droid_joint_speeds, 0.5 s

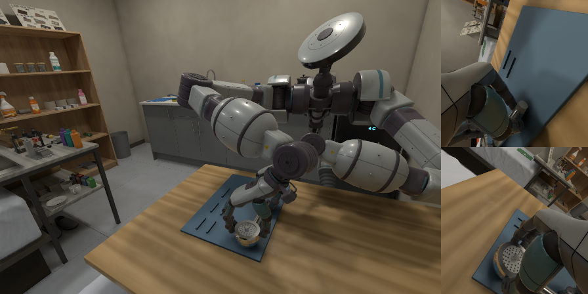R joints 141 32 -116 101 86 -105 158, 735 -191 53, 0 1 -100, -4 -100 -1, 69, tips 20 14 153, 34 105 155, 9 103 155. L joints 97 26 -76 128 42 -65 -14, 578 -168 30, 58 -9 -81, 16 99 1, 6, tips 21 -39 153, 24 -75 154, 9 -56 78. Torso joints 290. Camera 1176 -66 485, -86 -37 -36, -37 93 -7

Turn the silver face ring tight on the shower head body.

[0.06, 0.09, -0.06, 0.21, -0.31, 0.18, -0.43, 0.35, -0.001, -0.019, 0.000, 0.000, 0.014, -0.001, 0.000, 0.014, 0.000, 0.00, 0.00, 0.00, 0.00, 0.00, 0.00, 0.00, 1.00, 0.000, 0.000, 0.000, 0.000, 0.000, 0.000, 0.000, 0.000, 0.000, 0.002]
